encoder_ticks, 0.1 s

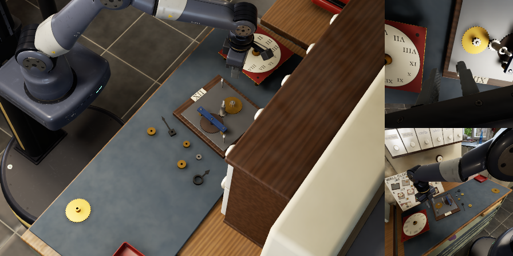R joints -32 47 55 1 78 14, 541 309 131, 0 1 -100, 32 -95 -1, 30. Torso joints 504. Base. Camera 991 -561 1478, -28 41 -87, 81 59 1
1679,2580,2668,2056,2939,2204,30,504,0,0,2048

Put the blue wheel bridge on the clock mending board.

1731,2542,2733,2048,2914,2256,30,504,0,0,2048
